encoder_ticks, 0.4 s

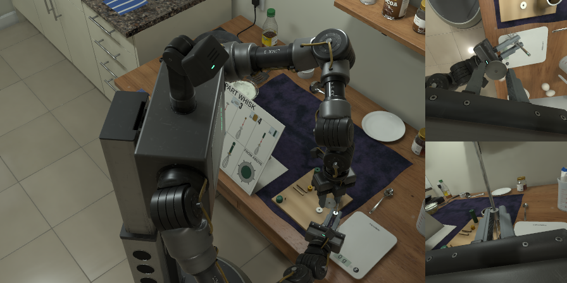R joints 22 24 -55 91 -16 13 -151, 492 36 159, 36 93 -2, 93 -36 -1, 13. L joints 110 -4 -109 99 -67 16 128, 455 -21 305, 1 0 -100, 91 42 1, 38. Torso joints 820. Base. Camera 282 -963 1570, -11 66 -74, 99 13 -4
2301,2318,1423,3083,1871,2195,334,13,3300,2002,811,3173,1283,2235,3502,38,820,0,0,2048

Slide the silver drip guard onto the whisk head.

2302,2317,1423,3082,1871,2195,334,0,3297,2018,797,3150,1284,2240,3462,0,820,0,0,2048
